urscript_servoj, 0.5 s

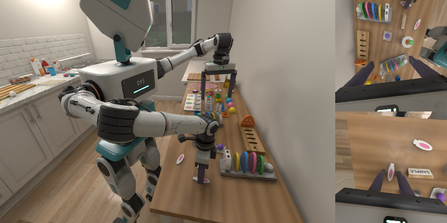R joints 99 14 -116 86 -78 67 52, 474 -47 32, 0 0 -100, -28 96 0, 44. L joints 120 55 -98 107 112 -101 1, 411 260 266, 0 0 -100, -79 -62 0, 128. Torso joints 389. Base. Camera 617 -485 591, -50 72 -48, 84 55 -4
servoj([1.7323, 0.2401, -2.0275, 1.5070, -1.3696, 1.1714, 0.9102]) # right
rq_move(168) # right
servoj([2.1014, 0.9573, -1.7087, 1.8684, 1.9494, -1.7638, 0.0190]) # left
rq_move(0) # left
set_torso([0.389])
set_base([0.000, 0.000, 0.0000])

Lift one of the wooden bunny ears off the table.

servoj([1.7119, 0.2380, -2.0389, 1.5024, -1.3879, 1.1514, 0.9218]) # right
set_base([0.000, 0.000, 0.0004])
